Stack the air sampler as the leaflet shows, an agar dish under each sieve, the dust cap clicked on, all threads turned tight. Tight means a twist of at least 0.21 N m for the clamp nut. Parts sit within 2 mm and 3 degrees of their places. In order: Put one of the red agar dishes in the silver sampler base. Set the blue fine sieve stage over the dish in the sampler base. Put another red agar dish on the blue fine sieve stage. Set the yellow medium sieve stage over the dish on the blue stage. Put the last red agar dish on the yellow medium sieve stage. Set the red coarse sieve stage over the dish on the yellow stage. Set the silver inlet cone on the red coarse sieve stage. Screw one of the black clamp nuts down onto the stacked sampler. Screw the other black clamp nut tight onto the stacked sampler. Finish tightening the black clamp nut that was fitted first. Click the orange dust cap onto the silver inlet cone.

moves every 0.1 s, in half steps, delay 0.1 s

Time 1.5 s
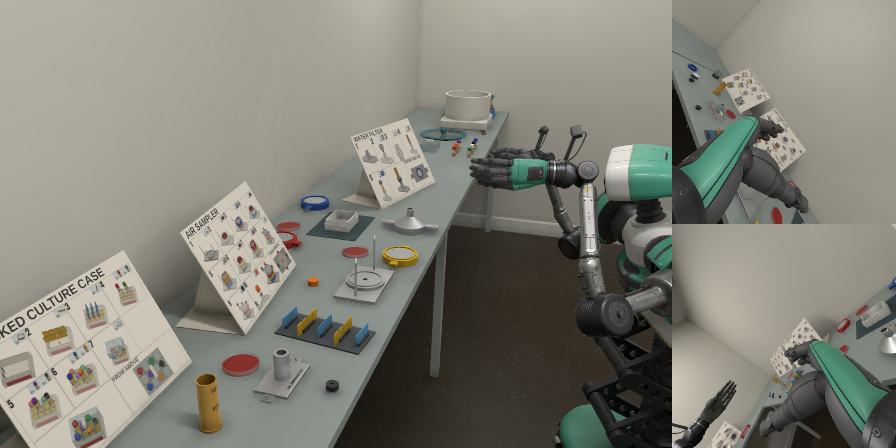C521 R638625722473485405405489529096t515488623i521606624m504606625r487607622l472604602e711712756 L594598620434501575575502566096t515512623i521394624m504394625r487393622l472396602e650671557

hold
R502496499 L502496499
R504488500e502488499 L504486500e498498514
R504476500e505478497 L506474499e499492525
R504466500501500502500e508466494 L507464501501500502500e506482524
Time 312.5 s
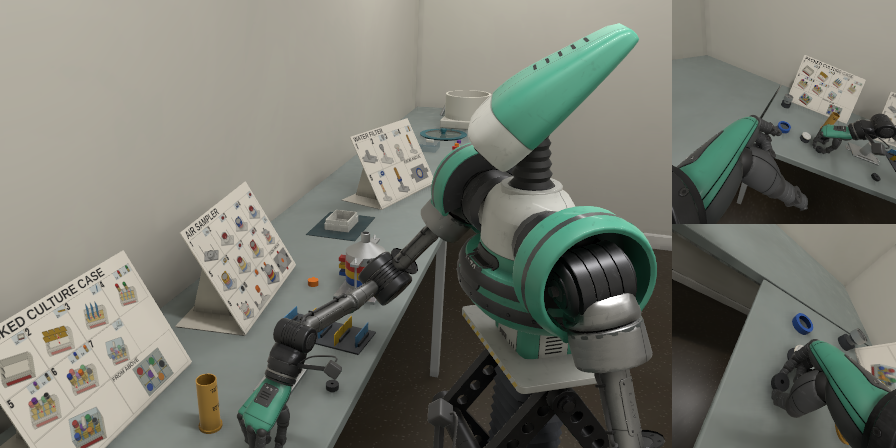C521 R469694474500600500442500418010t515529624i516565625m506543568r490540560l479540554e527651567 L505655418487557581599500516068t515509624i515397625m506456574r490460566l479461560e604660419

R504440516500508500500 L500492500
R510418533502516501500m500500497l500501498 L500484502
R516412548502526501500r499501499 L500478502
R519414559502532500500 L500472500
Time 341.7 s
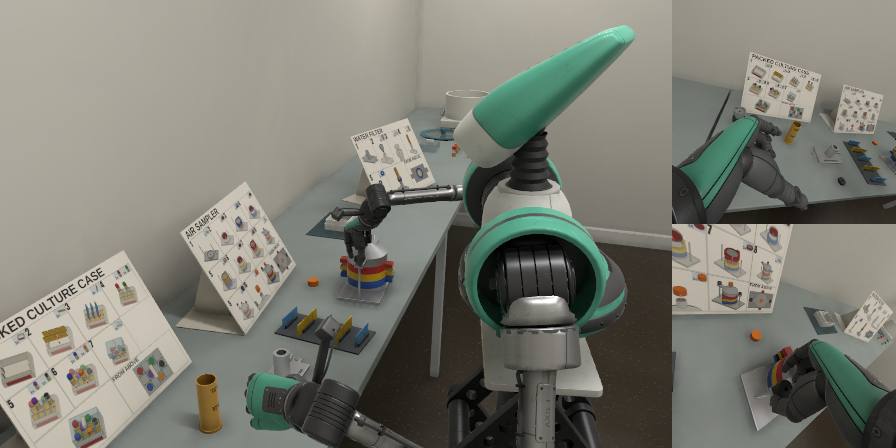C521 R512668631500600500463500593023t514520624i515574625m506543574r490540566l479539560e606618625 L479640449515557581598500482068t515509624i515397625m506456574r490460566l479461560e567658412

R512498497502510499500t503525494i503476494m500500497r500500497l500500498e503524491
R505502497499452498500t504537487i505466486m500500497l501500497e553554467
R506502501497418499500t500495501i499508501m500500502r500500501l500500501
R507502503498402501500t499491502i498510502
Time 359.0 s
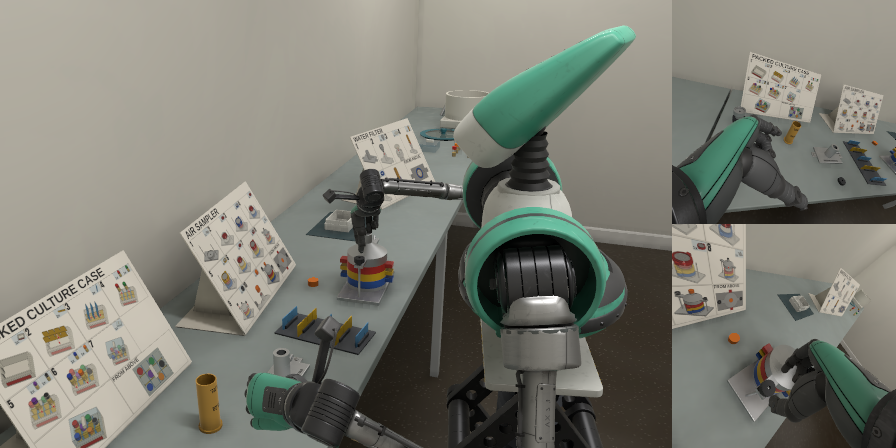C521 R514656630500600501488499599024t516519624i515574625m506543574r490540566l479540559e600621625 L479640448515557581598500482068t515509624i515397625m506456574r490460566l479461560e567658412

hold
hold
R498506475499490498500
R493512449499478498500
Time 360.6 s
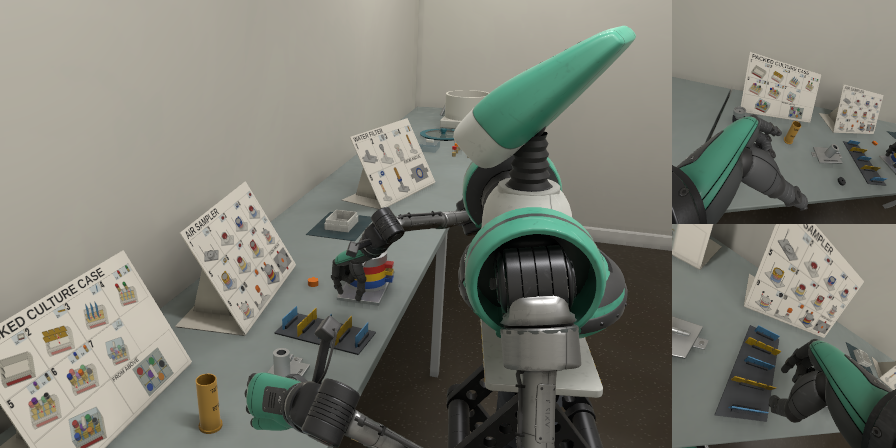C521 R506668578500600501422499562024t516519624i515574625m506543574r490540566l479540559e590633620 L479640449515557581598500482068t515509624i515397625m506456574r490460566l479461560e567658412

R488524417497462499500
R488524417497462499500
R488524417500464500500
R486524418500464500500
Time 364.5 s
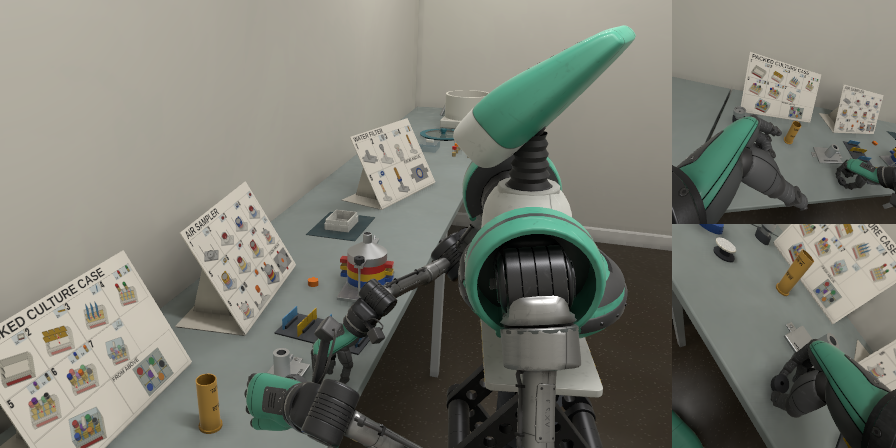C521 R496694528500600500400500491011t515527625i515563625m506544572r490540564l479540557e573653599 L479640449515557581598500482068t515509624i515397625m506456574r490460566l479461560e567658412

Rm500500497r500500497l501501498
Rm500500497r500500497l501501498
hold
Ri502486495m500500497r500500497l500500498
R500494500
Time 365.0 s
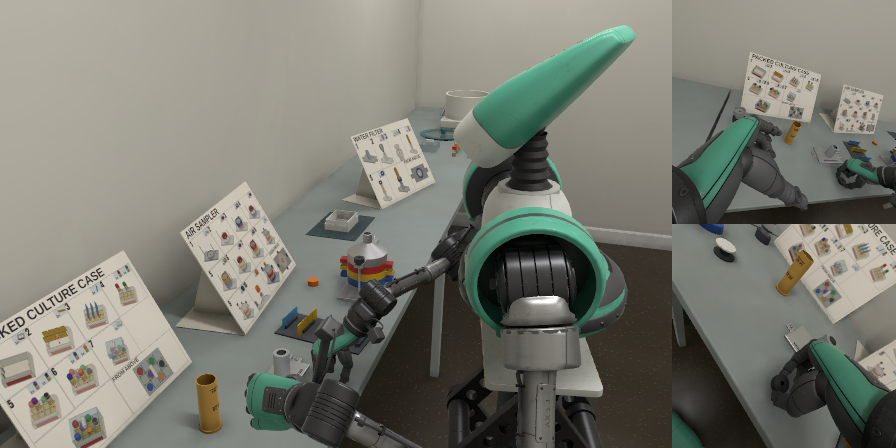C521 R496694528500600500400500491011t515527624i515563625m506544568r491540560l479541554e573653599 L479640449515557581598500482068t515509624i515397625m506456574r490460566l479461560e567658412

R498472508m500500497r499501498l500500498
R499448520500502500500e492482520
R498436540500504500500m500501497r500501499l500501499
R496434560500504500500
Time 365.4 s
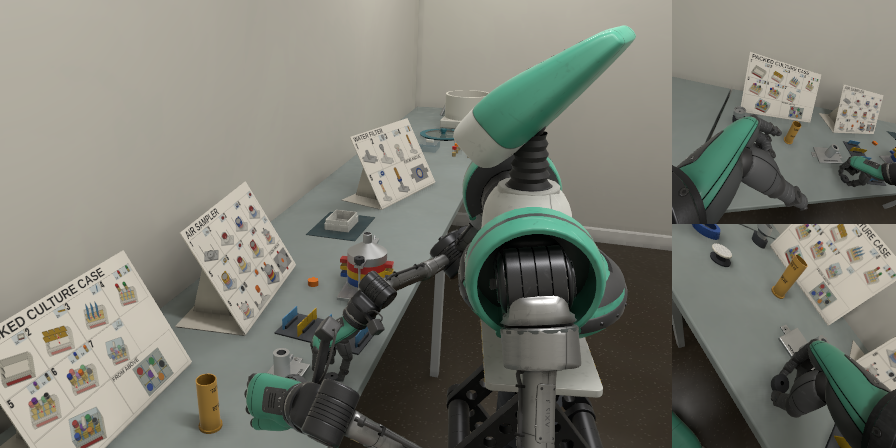C521 R496688530500600500400500491011t515527624i515563625m506544565r490541557l479541552e572651601 L479640448515557581598500482068t515509624i515397625m506456574r490460566l479461560e567658412

R495440575500504500500r500501499l500501499
R495448583500506500500
R495456587499506498500
R495460590500506500500r499502499
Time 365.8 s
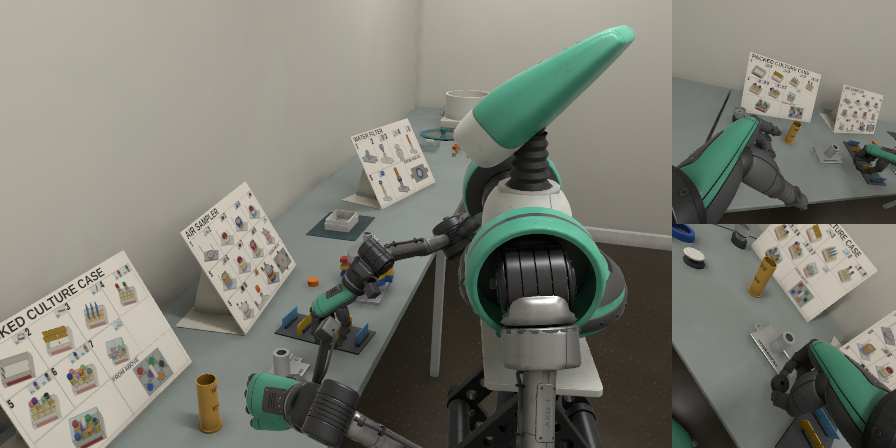C521 R495676545499600500400499495012t515527624i515563625m506545563r490542556l478542551e575643611 L479640449515557581598500482068t515509624i515397625m506456574r490460566l479461560e567658412

R493464591500506500500
R494468588500506500500
R496476570500506500500
R497484550
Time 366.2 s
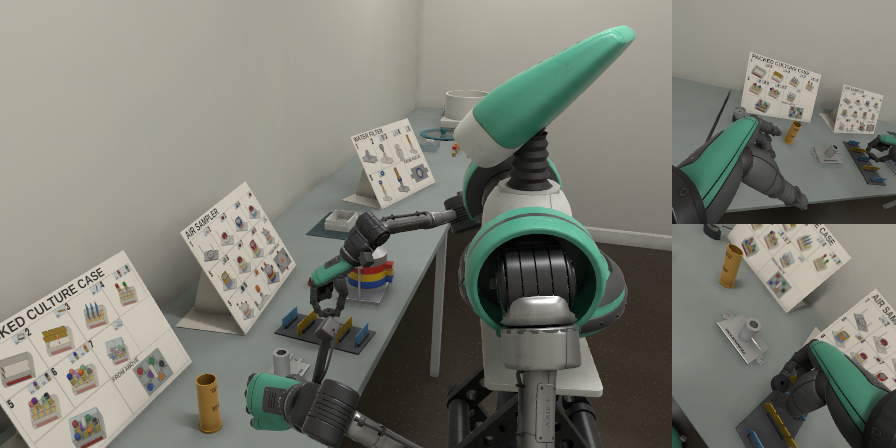C521 R494668566500600500400500500012t515527624i515563625m506545563r489543556l478542551e584628623 L479640449515557581598500482068t515509624i515397625m506456574r490460566l479461560e567658412

R498492526
hold
R500500500
hold
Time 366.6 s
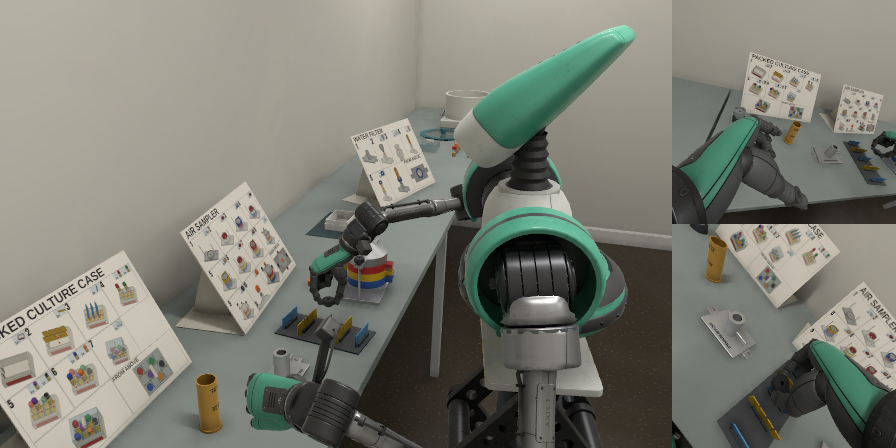C521 R494667571500600500400500501012t515527624i515563625m506545563r489543556l478542551e586625624 L479640449515557581598500482068t515509624i515397625m506456574r490460566l479461560e567658412

B500499500
B499492499
B497481498
B495470498
B495465498
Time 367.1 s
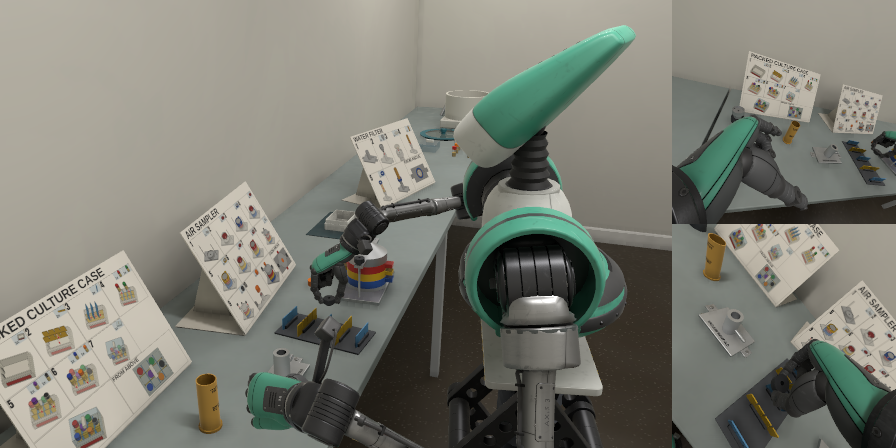C521 R495667573500600501400500501012t515527624i515563625m506545563r489543556l478542551e587625627 L480640451515557581598500482068t515509624i515397625m506456574r490460566l479461560e568658416

B495468498
B497477498
hold
hold
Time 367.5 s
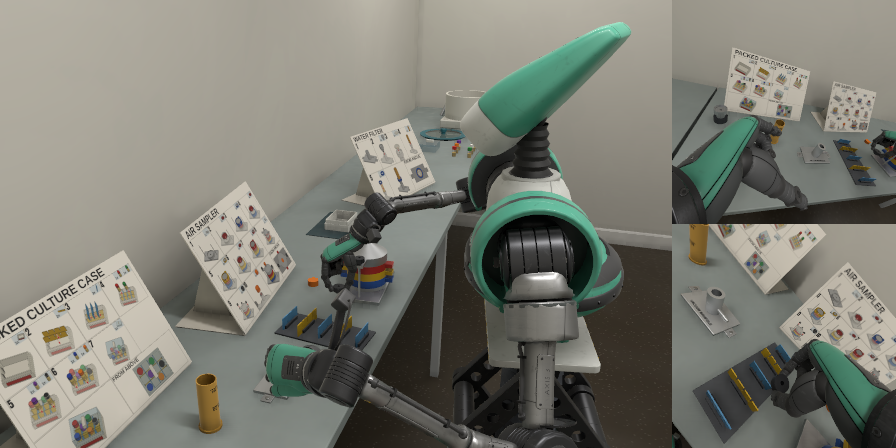C521 R501667590500600499400500502012t515527624i515563625m506545563r489543556l478542551e592625641 L485639468515558580598501481068t515509624i515397625m506456574r490460566l479461560e572658429

hold
hold
hold
hold
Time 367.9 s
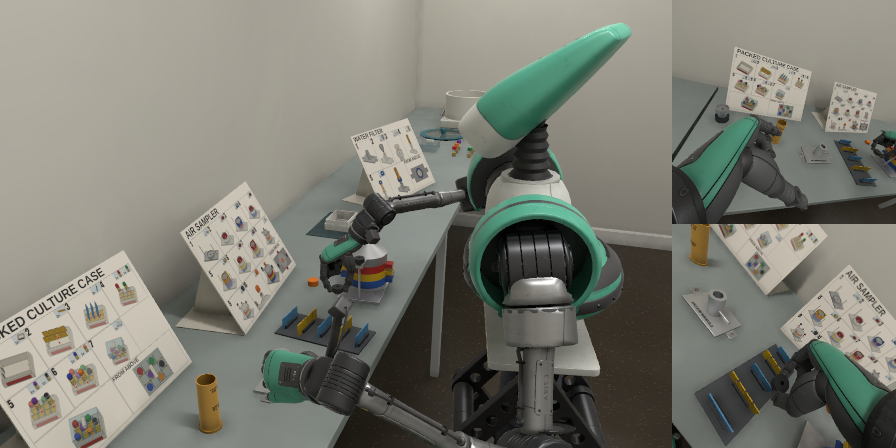C521 R499667586500600501400500501012t515527624i515563625m506545563r489543556l478542551e592625640 L484640464516557581598500481068t515509624i515397625m506456574r490460566l479461560e571658428

hold
hold
hold
hold
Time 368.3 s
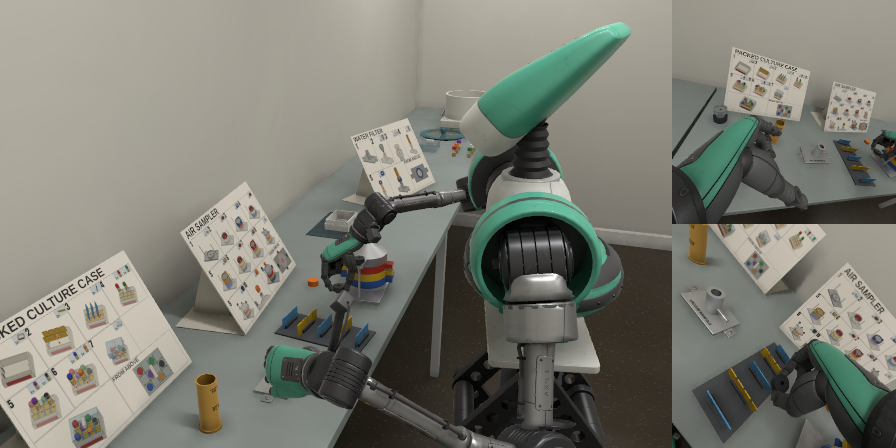C521 R500667587500600500400500501012t515527624i515563625m506545563r489543556l478542551e592625640 L484640466515557581598500481068t515509624i515397625m506456574r490460566l479461560e571658429

R506474520500494500500
R509450542500488500500
R515440562498478501500
R521444570498470501500
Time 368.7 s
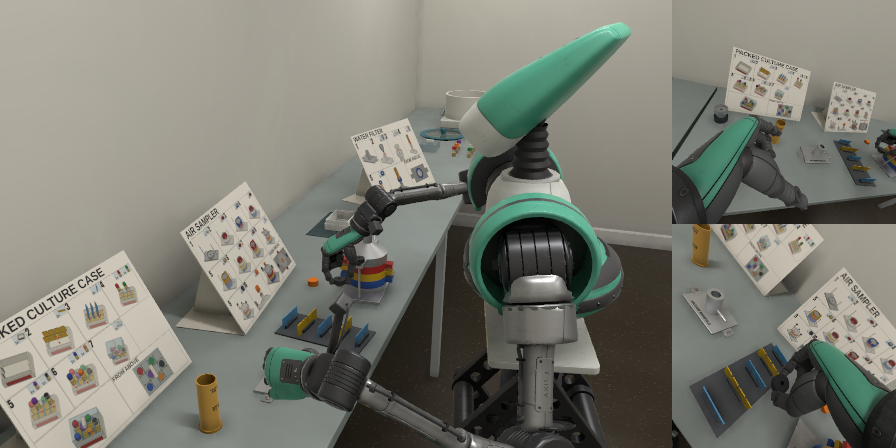C521 R501661593500600500400500495012t515527624i515563625m506545563r489543556l478542551e598612645 L484640466515557581598500481068t515509624i515397625m506456574r490460566l479461560e571658428

R521450570500464500500
R519458567500462500500
R517464568498464501500
R516470571498466501500
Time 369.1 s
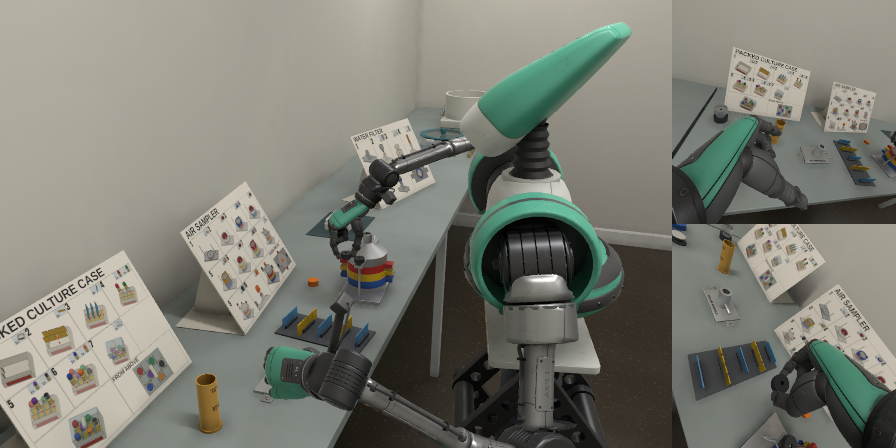C521 R506653606501600501404501472012t515527624i515563625m506545563r489543556l478542551e604585646 L484640466515557581598500481068t515509624i515397625m506456574r490460566l479461560e571658429

R518476570498464501500
R520480566498462501500
R522482562498462501500
R522484558500462500500
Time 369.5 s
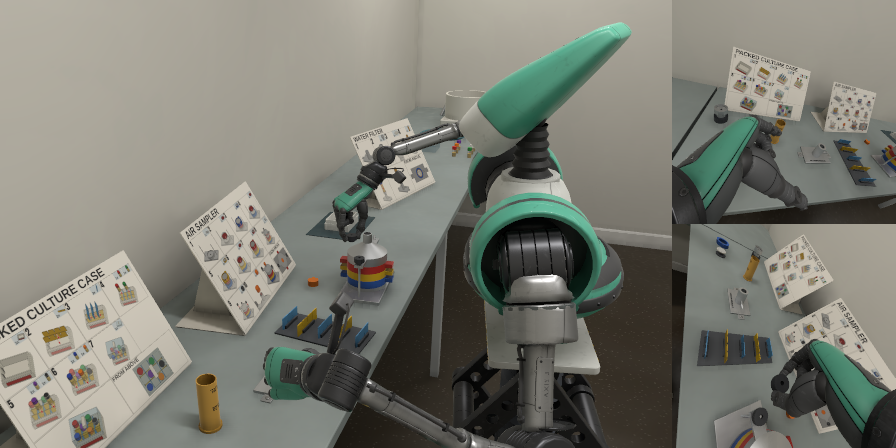C521 R510648621500600500414500448012t515527624i515563625m506545563r489543556l478542551e610577643 L484640465515557581598500481068t515509624i515397625m506456574r490460566l479461560e571658428

R519488557500462500500
R519490557499462498500
R519492557499462498500
R519492557502462499500
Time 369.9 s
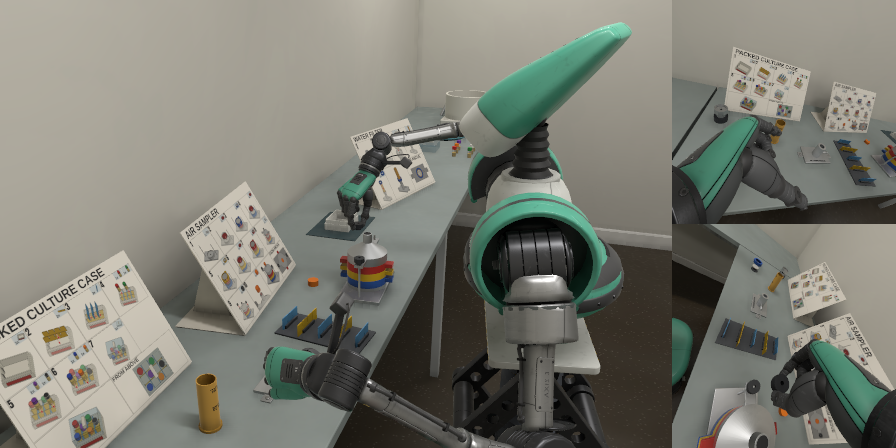C521 R514645633499600500432499427012t515527624i515563625m506545563r489543556l478542551e610582644 L484640465515557581598500481068t515509624i515397625m506456574r490460566l479461560e571658428

R521494556502462499500
R520496554502464499500
R519498553500464500500
R519502553500462500500
